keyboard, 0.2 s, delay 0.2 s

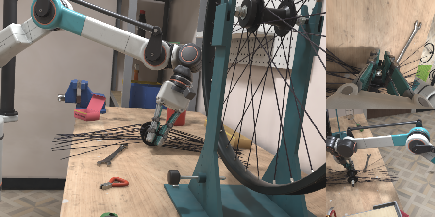R 1 232 955, -32 91 -25, -93 -36 -12, 14. Camera 275, 1 15 99, 100 -10 0

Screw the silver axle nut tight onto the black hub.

> r1 j3 z15
